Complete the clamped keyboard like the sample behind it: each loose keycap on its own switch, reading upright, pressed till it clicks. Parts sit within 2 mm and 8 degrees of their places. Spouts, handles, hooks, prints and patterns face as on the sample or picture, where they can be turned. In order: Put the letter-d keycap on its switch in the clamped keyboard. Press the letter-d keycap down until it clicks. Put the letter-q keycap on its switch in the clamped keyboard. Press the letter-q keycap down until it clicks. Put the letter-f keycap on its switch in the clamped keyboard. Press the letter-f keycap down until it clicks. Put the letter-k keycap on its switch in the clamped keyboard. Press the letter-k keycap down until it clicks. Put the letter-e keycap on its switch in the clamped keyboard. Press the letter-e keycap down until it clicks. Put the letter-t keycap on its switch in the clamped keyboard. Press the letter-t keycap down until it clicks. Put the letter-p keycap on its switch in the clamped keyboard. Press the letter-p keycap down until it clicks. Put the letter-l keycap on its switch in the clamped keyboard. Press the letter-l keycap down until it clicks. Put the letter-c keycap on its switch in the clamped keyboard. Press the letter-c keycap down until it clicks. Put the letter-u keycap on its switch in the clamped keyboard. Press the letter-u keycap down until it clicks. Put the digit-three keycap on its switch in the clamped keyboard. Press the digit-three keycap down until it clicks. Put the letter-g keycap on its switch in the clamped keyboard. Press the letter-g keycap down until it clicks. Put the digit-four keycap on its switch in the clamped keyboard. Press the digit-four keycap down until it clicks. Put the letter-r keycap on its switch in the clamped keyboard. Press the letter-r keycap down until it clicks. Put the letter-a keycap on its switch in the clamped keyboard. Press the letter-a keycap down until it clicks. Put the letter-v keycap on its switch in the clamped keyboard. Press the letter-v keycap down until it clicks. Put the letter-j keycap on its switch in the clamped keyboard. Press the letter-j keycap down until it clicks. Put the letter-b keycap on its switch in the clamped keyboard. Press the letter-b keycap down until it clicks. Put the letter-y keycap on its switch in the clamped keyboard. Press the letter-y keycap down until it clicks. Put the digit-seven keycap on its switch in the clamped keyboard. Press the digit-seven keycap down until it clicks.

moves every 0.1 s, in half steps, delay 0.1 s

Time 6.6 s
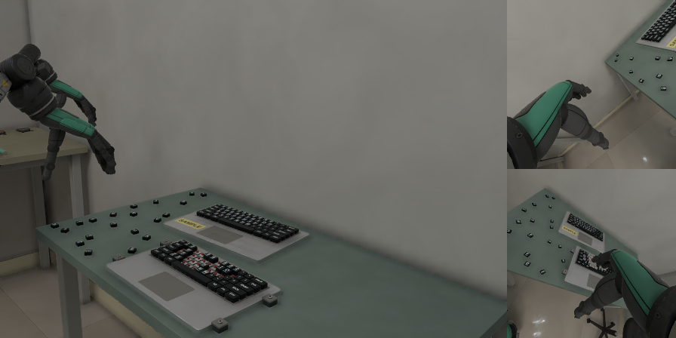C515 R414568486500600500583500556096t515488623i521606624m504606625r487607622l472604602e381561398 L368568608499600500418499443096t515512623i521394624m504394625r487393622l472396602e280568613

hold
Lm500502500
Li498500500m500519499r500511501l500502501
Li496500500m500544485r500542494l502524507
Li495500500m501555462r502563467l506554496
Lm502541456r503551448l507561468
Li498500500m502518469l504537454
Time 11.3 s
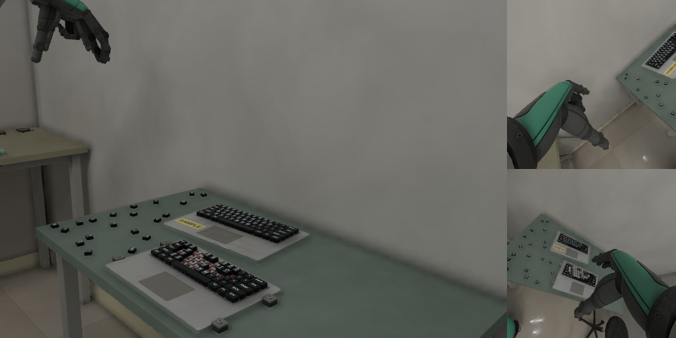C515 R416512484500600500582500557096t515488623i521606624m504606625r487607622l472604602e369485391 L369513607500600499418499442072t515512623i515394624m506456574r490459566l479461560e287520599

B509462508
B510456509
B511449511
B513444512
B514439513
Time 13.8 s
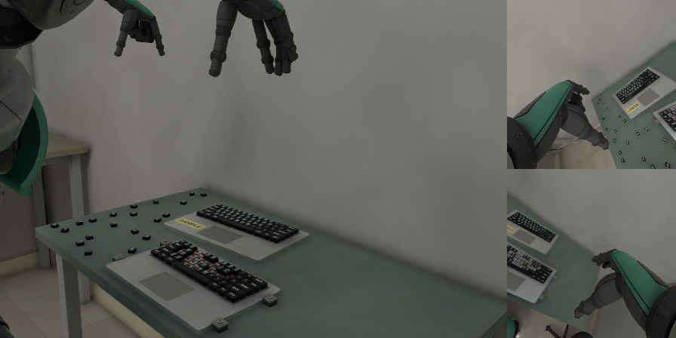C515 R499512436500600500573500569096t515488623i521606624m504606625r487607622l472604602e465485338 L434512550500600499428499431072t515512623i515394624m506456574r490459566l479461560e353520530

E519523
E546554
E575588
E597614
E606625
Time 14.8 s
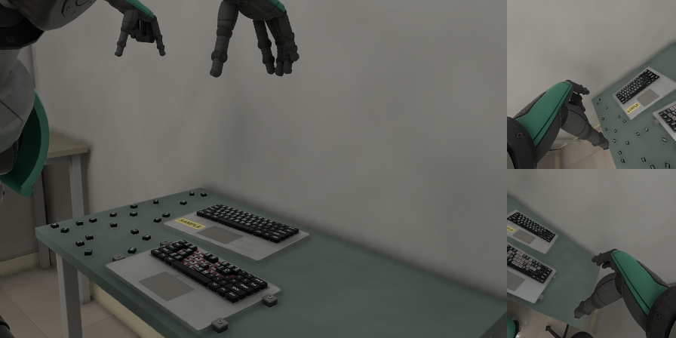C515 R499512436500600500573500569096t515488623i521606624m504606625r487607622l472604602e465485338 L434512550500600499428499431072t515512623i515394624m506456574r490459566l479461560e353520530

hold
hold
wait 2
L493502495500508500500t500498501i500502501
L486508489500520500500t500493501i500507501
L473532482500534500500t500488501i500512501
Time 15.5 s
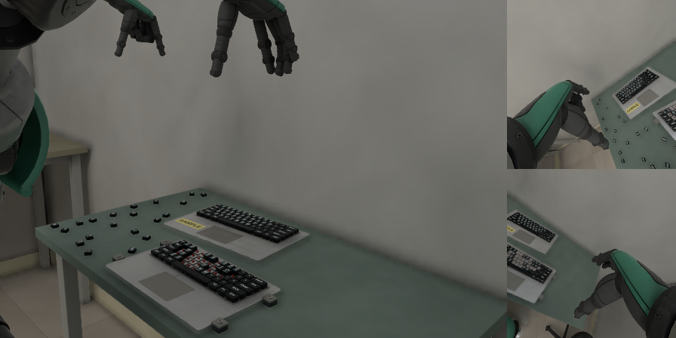C515 R499512436500600500573500569096t515488623i521606624m504606625r487607622l472604602e465485338 L433513549500600500425499434071t515511623i515396624m506456574r490459566l479461560e351521531

L463558476500546500500t500486501i500512500
L461582475500550500500
L463598476500548500500i500508490
L468608476500544500500t500499497i500512482
L471610477500540500500t500496493i501511484
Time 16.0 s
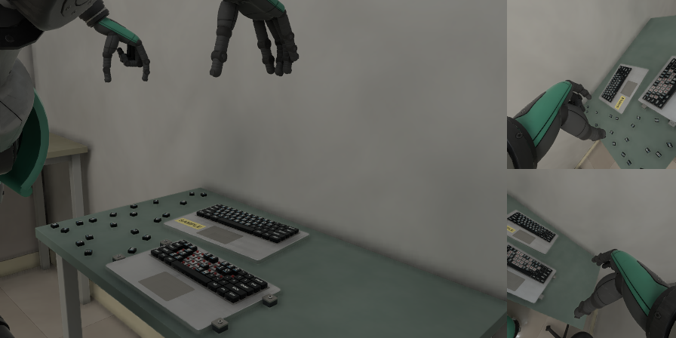C515 R499512436500600500573500569096t515488623i521606624m504606625r487607622l472604602e465486338 L424533543500600500405500469045t515496625i516415620m506456574r490459566l479461560e331534530

L474610479497538499500t500490485i501509491e419520475
L475610481497536499500t500490484i501508498
L473610482500534500500t500490488i500505500
L473610482500534500500t501490495i500504500
L475610481500534500500t499500500r500500499
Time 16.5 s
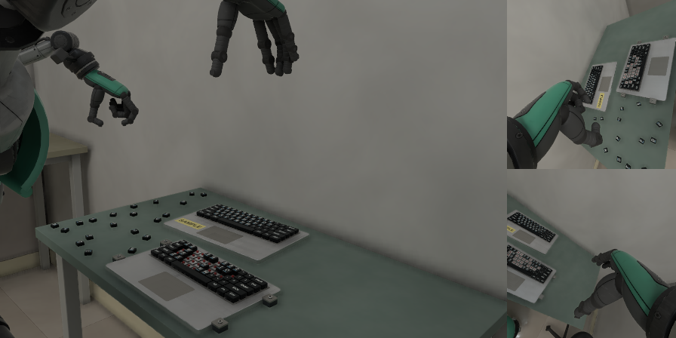C515 R499512436500600500573500569096t515488623i521606624m504606625r487607622l472604602e465486338 L417562537500600500400500503025t516483607i517429608m506456574r490459566l479461560e313538523

L476610483499534498500t500501499i500503499m500500498r500500497l500500498
L475610481497536499500t501498499i500501500m500500501r500501500l501500500
L473608482500538500500m500500501r500500501
L472608480500540500500l500500501
L470606479500542500500t500499500
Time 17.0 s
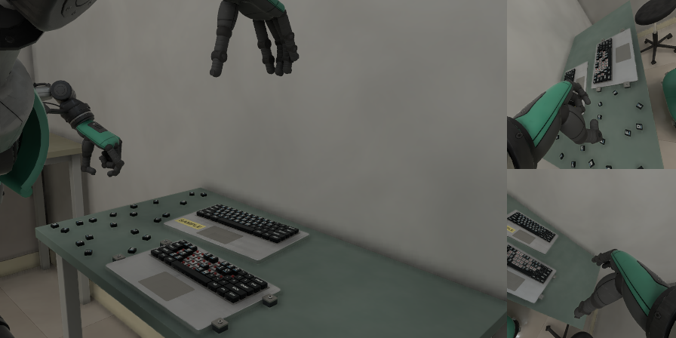C515 R499512436500600500573500569096t515488623i521606624m504606625r487607622l472604602e465486338 L410589533501600500406501533020t517479606i517431608m506456574r490460566l479461559e308539520

L468604476500546500500t500499500i500502499m500500498r500500498l500500499
L465596475499546498500t500498500i500499500m500500499r499500500l501500500
L468582476499544498500i500499500m500500501
L473564482500538500500m500500501r500500501
L483544488500524500500
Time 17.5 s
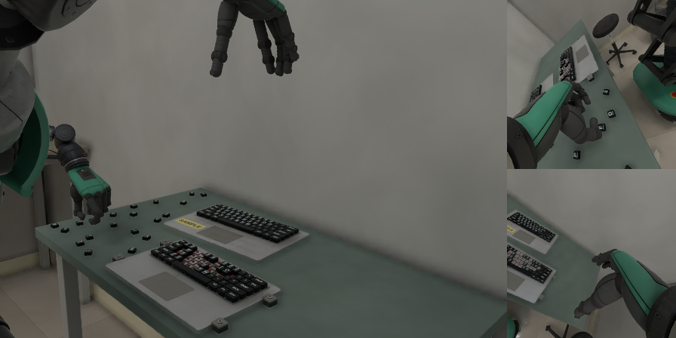C515 R499512436500600500573500569096t515488623i521606624m504606625r487607622l472604602e465486338 L401618526501600498429502570018t517476606i517431607m506456574r490460566l479461560e310549519

L493526495500510500500
L497512499
Le502492504
hold
hold
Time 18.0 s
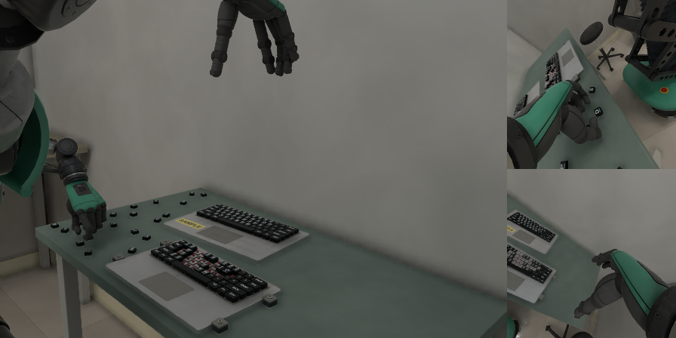C515 R499512436500600500573500569096t515488623i521606624m504606625r487607622l472604602e465485338 L399623525501600498434502575017t517475606i517430607m506456574r490460566l479461560e311549520

L497504495501500502500
L494510492
L495514494
L499516498
L500516500
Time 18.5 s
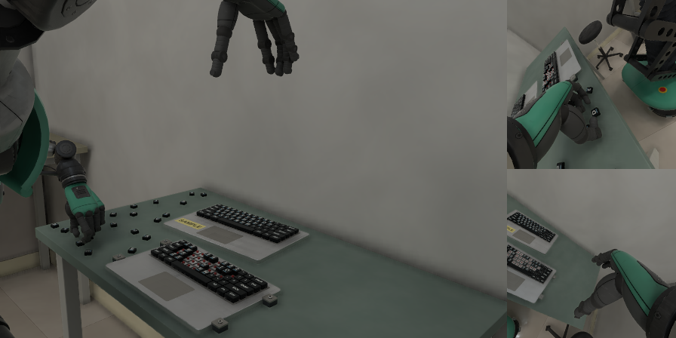C515 R499512436500600500573500569096t515488623i521606624m504606625r487607622l472604602e465486338 L398625524500600499434501575017t517475606i517430607m506456574r490460566l479461560e311550519

L500514500
L500512500
L500508500
L500506500
hold
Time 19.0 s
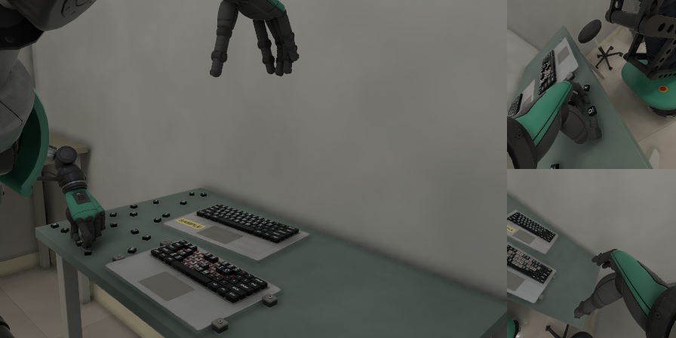C515 R499512436500600500573500569096t515488623i521606624m504606625r487607622l472604602e465485338 L398628524500600499434501575017t517475606i517430607m506456574r490460566l479461560e312551519

hold
L499496498t500501501i500500501
L499490498
L500490500
hold
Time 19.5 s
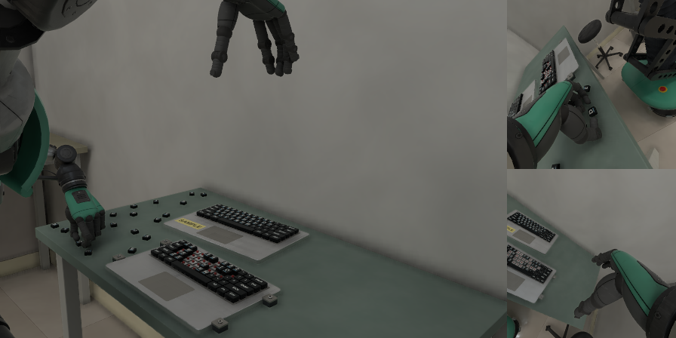C515 R499512436500600500573500569096t515488623i521606624m504606625r487607622l472604602e465486338 L398627524500600499434501575018t517476607i517430608m506456574r490460566l479461560e311550519

Lt500499500
hold
Lt500497500i500503500
L500498500t500495500i500505500
Li500505500
Li501505500
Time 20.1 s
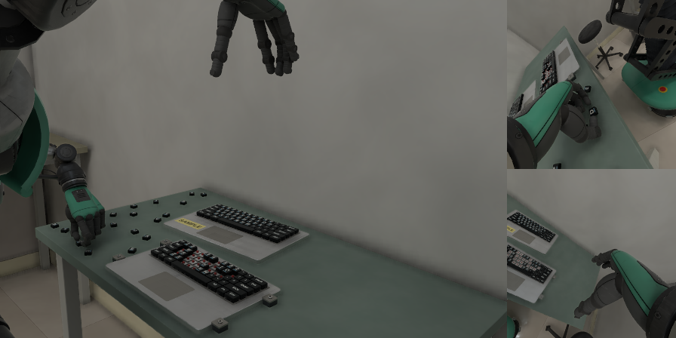C515 R499512436500600500573500569096t515488623i521606624m504606625r487607622l472604602e465486338 L398627524500600499434501575012t517472607i517434608m506456574r490460566l479461560e311550519

L499500498i501505500
Lt501498500i501505500
Lt500498500i500505500
L500500500t500497500i500505500
Lt500496500i500505500
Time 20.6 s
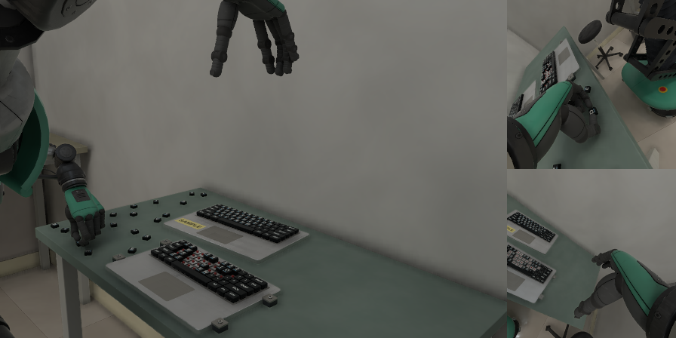C515 R499512436500600500573500569096t515488623i521606624m504606625r487607622l472604602e465486338 L398627523500600499434501575005t517469607i518441608m506456574r490460566l479461560e311550519

Lt500500499i500501499
Lt501499498i501502498m500500499r500500498l500500499
L500500500m500500497r500500497l500500498
L504488498t500497499i500503499
L512472496m500500497r500500498l500500498
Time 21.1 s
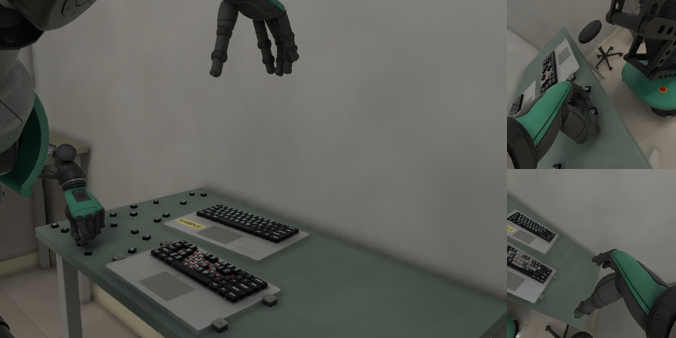C515 R499512436500600500573500569096t515488623i521606624m504606625r487607622l472604602e465486338 L399626523500600498434501575005t518468606i519442608m506456572r490460564l479461558e311550519

L533458490
L561450479
L590460469500498500500t500499499i501504498m500500499r500499499l500499499
L609478464500496500500
L619492461
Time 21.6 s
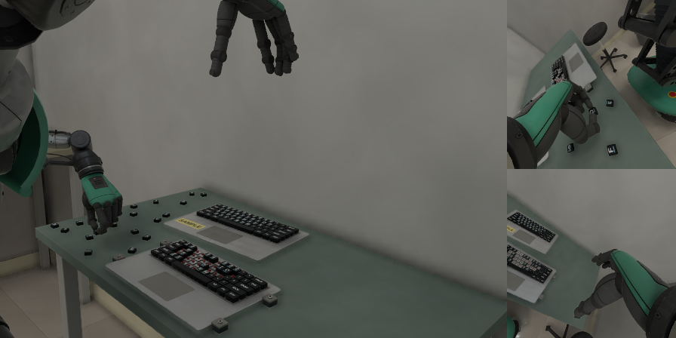C515 R499512436500600500573500569096t515488623i521606624m504606625r487607622l472604602e465485338 L417616517500600498433501575004t518468607i518441609m506456570r490459562l478460556e323557522

L621498460500498500500
L621500460502496499500
L621500460e609522495
L618502460501496497500
L611504463
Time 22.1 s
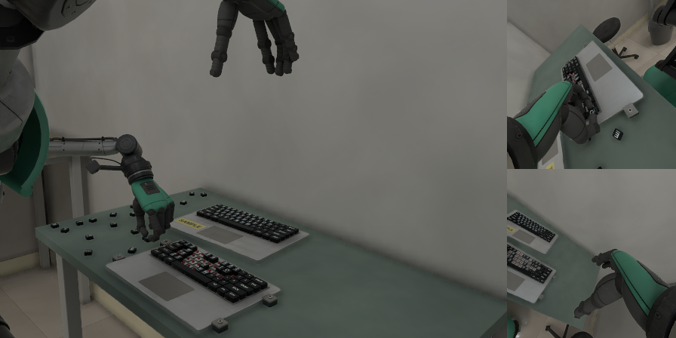C515 R499512436500600500573500569096t515488623i521606624m504606625r487607622l472604602e465485338 L450616507500600499431501573004t518468607i519442609m506456569r490459562l478460556e353566521

L594512469
L573516477501498497500
L546520484
L523518493
L508510498
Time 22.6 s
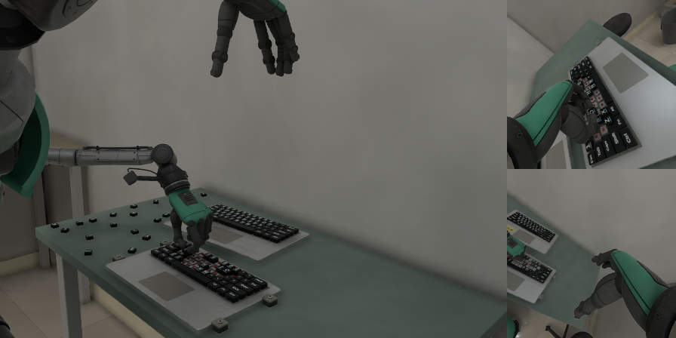C515 R499512436500600500573500569096t515488623i521606624m504606625r487607622l472604602e465485338 L467620501500600499431501572004t518468607i519442609m506456569r490459562l478460556e369568516

hold
L498500501500500500500
L498500501
hold
L499504498500496500500
L498508496
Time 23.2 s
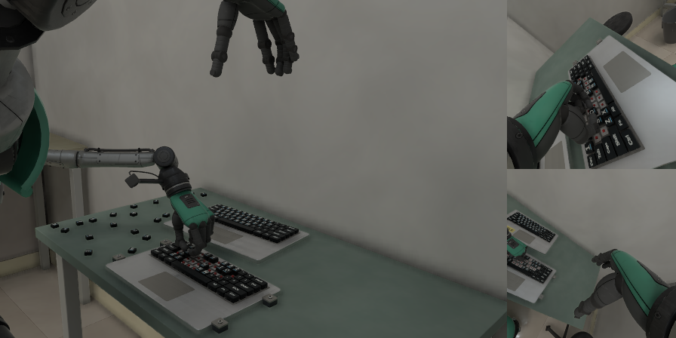C515 R499512436500600500573500569096t515488623i521606624m504606625r487607622l472604602e465486338 L467621501501600499430501572004t518468607i519442609m506456569r490459562l478460556e369568515

L496510497
L497512499500498500500
L500508500
L500504500
hold
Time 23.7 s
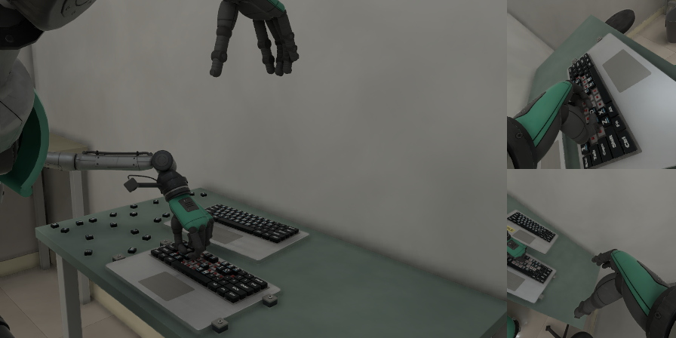C515 R499512436500600500573500569096t515488623i521606624m504606625r487607622l472604602e465485338 L467623500501600499429501570004t518468607i518441609m506456569r490459562l478460556e369569515

hold
Li500502499
L500506500t500500501i500501500
Lt500501500i500499500
Lt500503501i500498500
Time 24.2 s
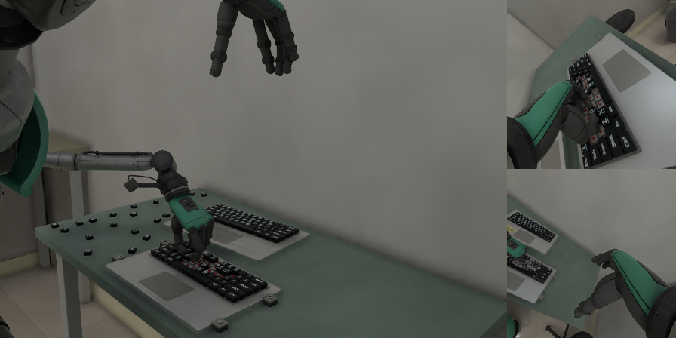C515 R499512436500600500573500569096t515488623i521606624m504606625r487607622l472604602e465486338 L467623500501600499429501570004t518468606i518441609m506456569r490459562l478460556e369569515

L500500500t500504501i500497499
L498492501501500502500t500504502i500497500
L490488512501500506500t499510501i499491500m500500502r500500502l500500501
L481488520501500511500t498513501i498486500m500500503l500500502
L477494525500500513500t497511500i498486499m500500504l501501502
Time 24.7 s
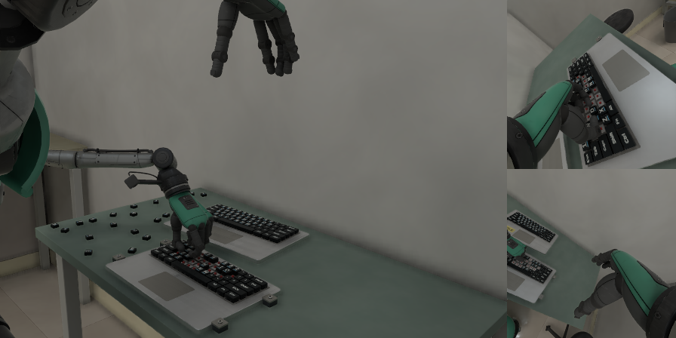C515 R499512436500600500573500569096t515488623i521606624m504606625r487607622l472604602e465486338 L465621503496600500429498570020t517478608i517431609m506456571r490459563l478460557e369567516

L478496524500502513500r500500502l501501502
L486498516t499501499
L494500505499500503500m500500501l500500501
L498500501t501500499r500501501
hold
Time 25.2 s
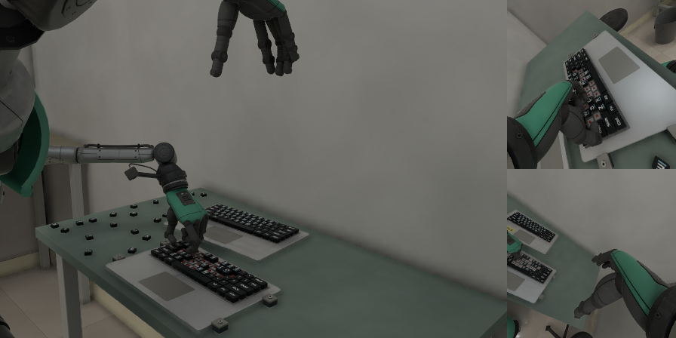C515 R499512436500600500573500569096t515488623i521606624m504606625r487607622l472604602e465486338 L461621506490600499429494571029t516483607i516422608m506456574r490460566l479461559e369566517

L500500500501500502500
L498504501502500513500
L495512503501498520500
L497526504501498515500
L496538504
L494538505i499499502
